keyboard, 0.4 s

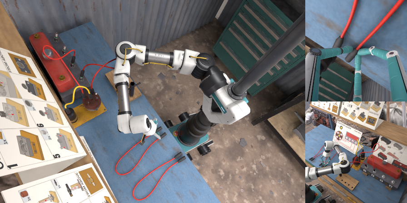R 181 1205 330, 37 92 15, -61 12 78, 9, tips 0 -15 198, 5 7 196, -5 8 196. Camera 1218, 12 91 39, 99 -13 0

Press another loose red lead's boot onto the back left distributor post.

> a15 r73 w4 i5 e5 j9 z3 thumb 0 -9 6 index 13 4 9 middle -13 4 7
